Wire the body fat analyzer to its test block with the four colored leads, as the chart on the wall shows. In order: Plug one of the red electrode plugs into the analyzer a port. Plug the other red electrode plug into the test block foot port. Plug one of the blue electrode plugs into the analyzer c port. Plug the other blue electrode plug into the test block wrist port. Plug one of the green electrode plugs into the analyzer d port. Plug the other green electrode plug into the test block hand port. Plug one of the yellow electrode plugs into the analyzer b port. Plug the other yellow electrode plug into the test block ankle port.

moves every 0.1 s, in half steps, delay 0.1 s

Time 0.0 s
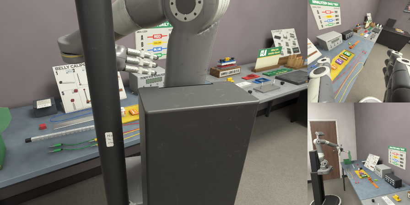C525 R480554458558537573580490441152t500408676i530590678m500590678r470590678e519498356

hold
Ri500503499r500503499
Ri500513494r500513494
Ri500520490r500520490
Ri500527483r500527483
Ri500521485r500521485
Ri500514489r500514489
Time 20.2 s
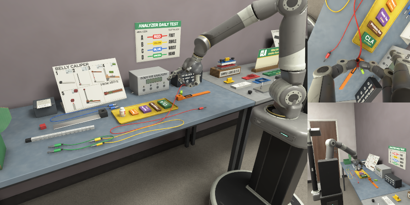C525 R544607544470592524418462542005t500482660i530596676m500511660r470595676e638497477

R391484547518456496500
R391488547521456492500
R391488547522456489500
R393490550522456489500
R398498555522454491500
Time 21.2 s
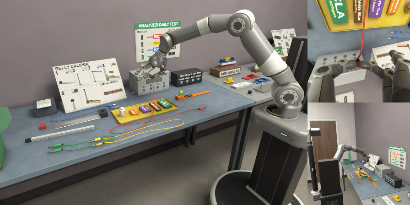C525 R495607573463588529413478457005t500482660i530595676m500511660r470595676e598518496

R495508509
hold
hold
hold
R500502500
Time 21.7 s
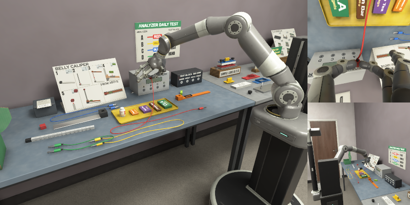C525 R493608575462588530414479453005t500482660i530595676m500511660r470595676e596521499

hold
R500502500
R499502498
hold
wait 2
R502522499t500522483i500499500
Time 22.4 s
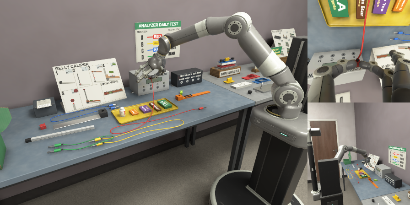C525 R493609575462588530414479453005t500482660i530595676m500511660r470595676e596521499

R501550497500502500500
R502578499503504501500
R499594503503506501500
R492596515503506501500
R483586533
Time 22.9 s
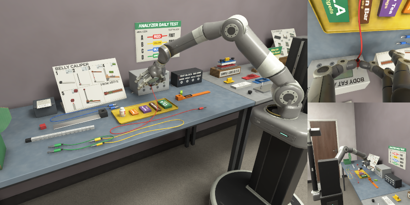C525 R493624575463587532413480455005t500483659i530594676m500511661r470595676e592525499

R482560540
R484534535501500502500
R489514519
R496504506
hold
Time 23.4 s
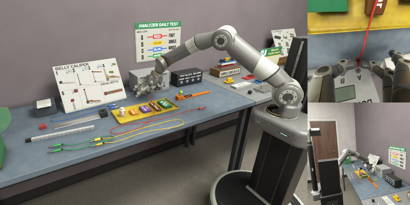C525 R489639583464587533412480457005t500483659i530594676m500512662r470595676e585536506

Rt500520484m500470478
hold
Rt500517487m500468475
Rt500514494m500473479
hold
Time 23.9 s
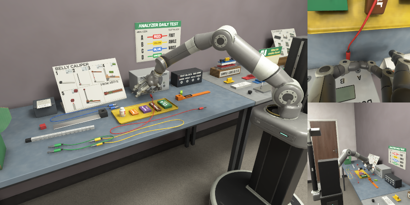C525 R489639583463587533412479456000t500490653i530594676m500507660r470595676e585536506

hold
Rt500514492m500472478
Rt500514492
hold
R504500500500502500500t500513492i500501500m500473478
R522502500503512496500t500505496i500509496m500484486r500509496
R540504500503520492500t500491501i500517491m500504496r500520489
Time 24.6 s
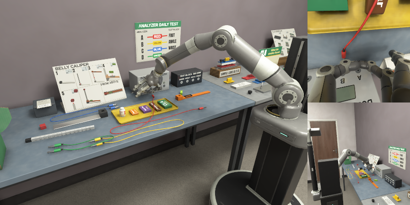C525 R489639584463587533412479457000t500491654i530595676m500507660r470595676e585536506

R547504499505522491500t500482504i500522486m500518500r500527482
R544504503505520493500t500482504i500519487m500519501r500521485
R523502502503512496500t500488503i500514490
R506500499i500508493m500505501
hold
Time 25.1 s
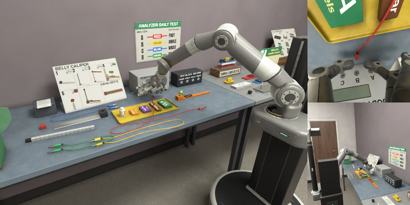C525 R499640584474587541405485472026t500474657i530621660m500524660r470624657e583534498

Rt500500501
Rt500501500m500499500
Rt500501500i500501500
hold
Rm500499500
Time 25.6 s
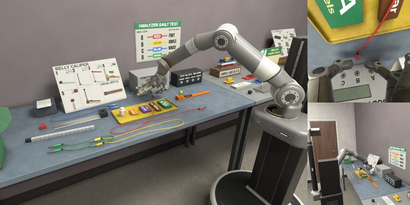C525 R499640584474587541405486472028t500473658i530626656m500525660r470625657e583534497

hold
Rt500501500
hold
hold
R501498502
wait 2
R500502500
R498512505
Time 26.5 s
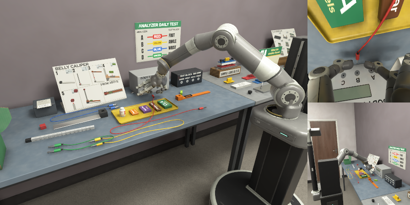C525 R500640584474587541405486472026t500474658i530625657m500524660r470625657e583534497

R496526511499502498500
R495530512
R495526509
R498520505
R497514504
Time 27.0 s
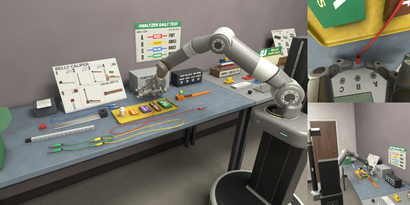C525 R499646586476588541405487473026t500474658i530625657m500524660r470625657e580538500

R496510502
hold
hold
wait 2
Rt500504500m500495500
R501498497
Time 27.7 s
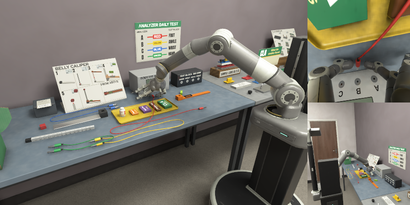C525 R498648587476588541405486473026t500474658i530625657m500524660r470625657e579540500

Rt500504500m500495500
R501500497t500503500m500495500
Rt500503500m500495500
Rt500503500m500495500
Rt500504500m500495500
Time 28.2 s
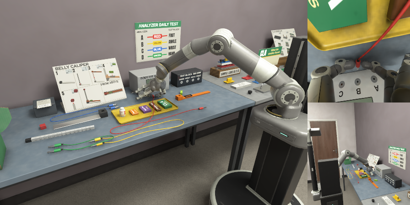C525 R498648587476588541405486473014t500479658i530625657m500516660r470625657e579540500

Rt500504500m500495500
Rt500504500m500495500
Rt500505500m500499500
Rt500503497i500498501m500494496r500498502
Rt500503497i500496503m500493495r500496503
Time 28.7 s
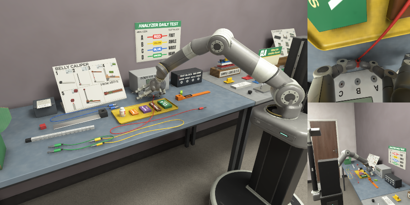C525 R498648587475588541405486473006t500483659i530625657m500512661r470625657e579540500

Rt500504497i500495504m500490495r500495504
Rt500506497i500493505m500490495r500496504
Ri500493505m500489495r500492506
Rt500507496i500494505m500488494
hold
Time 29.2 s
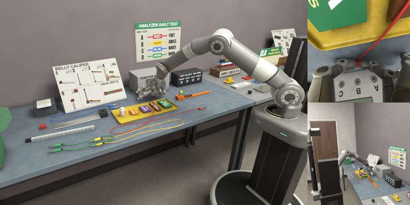C525 R498648587476588541405486473006t500482658i530616663m500512661r470618662e579540500

Rt500508496i500495504m500487493r500495504
hold
Rt500509495i500496502m500486491r500495503
Ri500497502m500485491r500499501
Rt500510495i500496502m500484491r500499500
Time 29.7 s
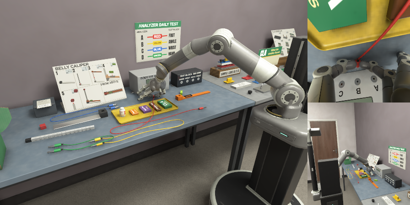C525 R498648587476588541405486473006t500482659i530609668m500511661r470609669e579540500

R500498500t500510494i500496503m500483490r500498501
R501486497t500511494i500495503r500499501
R498474496501496502500m500482489r500496502
R479468488500484504500t500512493m500481488r500498501
R459468484497472508500i500497501r500499500
R455476491495470509500i500497501m500480487r500497501
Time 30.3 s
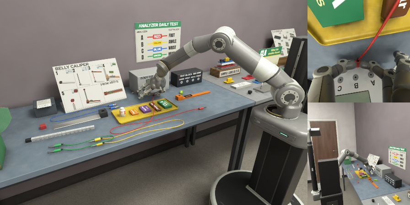C525 R496643585472587540407485468006t500482659i530604672m500511661r470605671e582537501

R463482502497476508500
R479492503t500513492i500498501m500479486r500495503
R494498501499496503500
Rt500514492i500497502r500496502
Rt500511494i500495503m500483490r500495502
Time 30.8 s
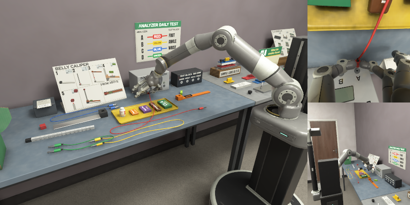C525 R488640584461586532415479452006t500482659i530600673m500511661r470601674e586536508

R500500500t500508495i500494503m500487492r500495502
Rr500496502
hold
hold
Ri500514493r500514492
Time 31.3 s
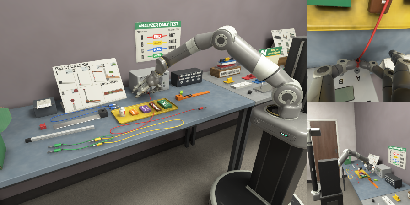C525 R488640584461586532415479452006t500482659i530594676m500511661r470594676e586536508

Rr500514493
Ri500514492r500514492
Ri500513491r500513491
Ri500513491r500513491
Ri500513490r500513490
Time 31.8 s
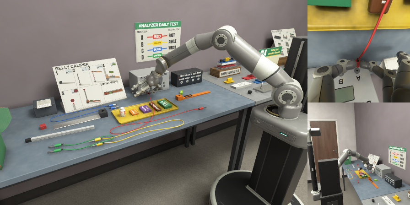C525 R488640584461586532415479452006t500482659i530616664m500511661r470617664e586536508

Ri500510492r500510492
hold
hold
R499498503
R498498505
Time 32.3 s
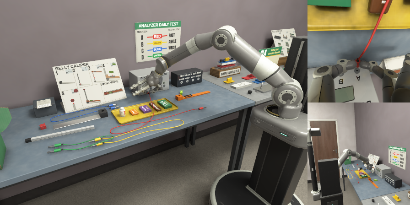C525 R488640584461586532415479452006t500482659i530626656m500511661r470625657e586536508

R497500508499500498500
R495500509
R494500510
R495500509
R495500509
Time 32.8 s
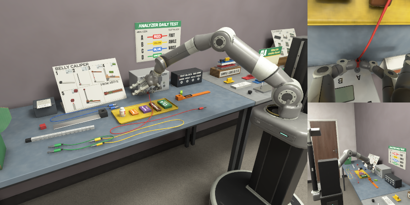C525 R487640586462587532414480453006t500482659i530626656m500511661r470625657e585538510

R495500509
R495498509
R495498509
R496500506
R495500507
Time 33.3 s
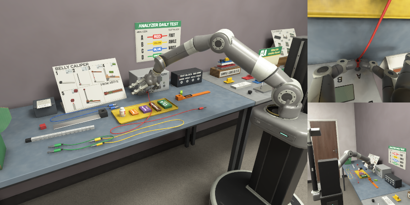C525 R486640589462587532414480452006t500482659i530626656m500511661r470625657e584540512

R494498510
R495498512
R495498512
R495498512
R495500509
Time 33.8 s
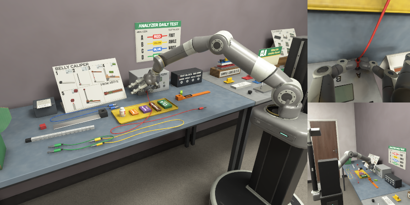C525 R484640591462587532414480453006t500482659i530626656m500511661r470625657e584542513

hold
hold
R498498505
hold
R499498503t500505498m500493496
R500498500t500501500m500499500r500501500
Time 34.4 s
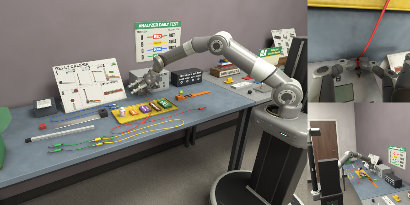C525 R484640592462587532414480453006t500482659i530626656m500511661r470625657e583543513

R502500499t500498500m500501500
Rt500497500m500503500
R505502497t500495500m500505500r500502498
R508504489502494504500m500507500
R508506485504490505500t500499499i500499501m500505499
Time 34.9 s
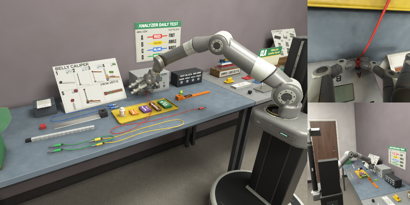C525 R485640591462587532414480452011t500480659i530626656m500514661r470622659e584543513

R506508486504492503500t500501499
R500510487503494501500
hold
R502502499t500501500
Rr500504496
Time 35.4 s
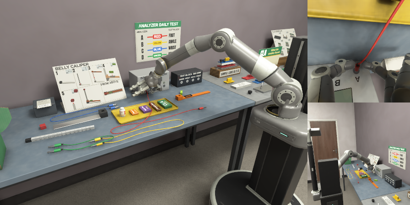C525 R486642588458585532418479446016t500479658i530625657m500519660r470622659e586539513

R500500500
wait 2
Rt500503500m500497500r500503498
R501500502t500505500m500495500
R499500503m500495500
Rt500504500m500495500
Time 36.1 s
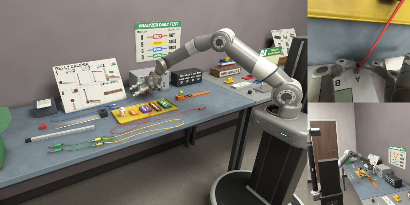C525 R486642588458585532418479446011t500482658i530625657m500516660r470624658e586540513

Rt500499500m500495500
R500500500m500495500
Rt500500499m500499499
Rt500506497i500498502m500492495r500497503
Rt500511495i500493506m500486491r500493506
